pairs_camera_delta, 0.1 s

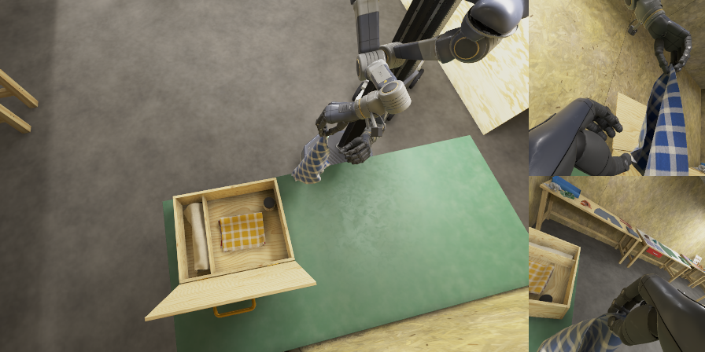R 201 -142 937, -19 42 89, -96 -26 -8, 0, tips 15 43 123, 21 57 126, 5 53 125, -12 50 121, -28 52 110. L 321 -92 1135, -90 44 -4, -21 -34 92, 32, tips 15 -23 124, 21 -70 125, 4 -70 125, -13 -71 122, -28 -73 109. Base. Camera 2060, 0 -39 -92

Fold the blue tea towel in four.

R: position x=+0 y=+0 z=+0 thumb thumb_x=+2 thumb_y=+16 thumb_z=-7 index index_x=-1 index_y=-13 index_z=-5 middle middle_x=+0 middle_y=-4 middle_z=-2 ring ring_x=+0 ring_y=+1 ring_z=+0 little little_x=+0 little_y=+1 little_z=+0 | L: position x=+0 y=+0 z=+0 grip=-1 thumb thumb_x=+0 thumb_y=+0 thumb_z=+0 index index_x=+0 index_y=-1 index_z=+0 middle middle_x=+0 middle_y=+0 middle_z=+0 ring ring_x=+0 ring_y=+0 ring_z=+0 little little_x=+0 little_y=-1 little_z=+0 | base forward=+0 left=+0 turn_left=+0.0
